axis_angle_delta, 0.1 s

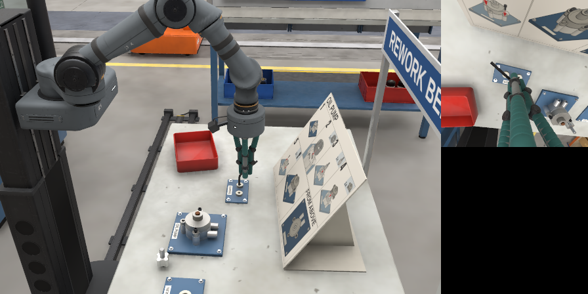R 572 -69 73, 1 2 -100, 85 -52 0, 10. Camera 600 -1120 794, -8 85 -52, 100 9 -1

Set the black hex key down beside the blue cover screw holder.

position: 0.1 0.0 -1.5; rotation: 0.22 -0.42 0.88 1.0; gripper: 0.0
